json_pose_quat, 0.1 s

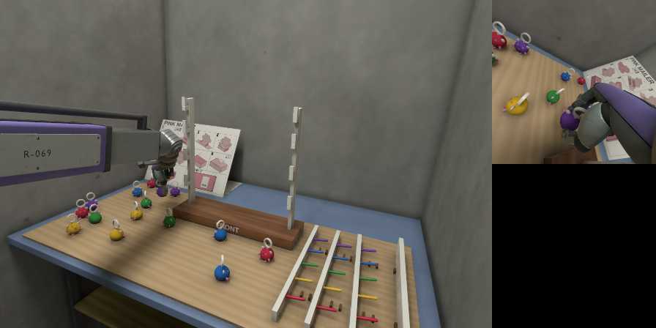R 739 219 98, 11 -2 -99, 50 87 4, 31, tips 14 23 122, 24 69 123, 6 68 123, -8 28 65, -17 31 56. Base. Camera 18 -506 515, 84 46 -30, 49 -87 4
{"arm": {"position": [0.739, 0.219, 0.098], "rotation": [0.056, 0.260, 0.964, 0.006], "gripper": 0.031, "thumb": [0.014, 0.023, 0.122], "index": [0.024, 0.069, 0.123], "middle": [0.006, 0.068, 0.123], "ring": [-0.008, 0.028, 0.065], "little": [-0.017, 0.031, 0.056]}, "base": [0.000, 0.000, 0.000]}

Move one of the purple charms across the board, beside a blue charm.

{"arm": {"position": [0.708, 0.175, 0.108], "rotation": [0.069, 0.208, 0.976, 0.006], "gripper": 0.016, "thumb": [0.016, 0.036, 0.119], "index": [0.023, 0.062, 0.122], "middle": [0.006, 0.062, 0.121], "ring": [-0.008, 0.029, 0.063], "little": [-0.016, 0.031, 0.057]}}
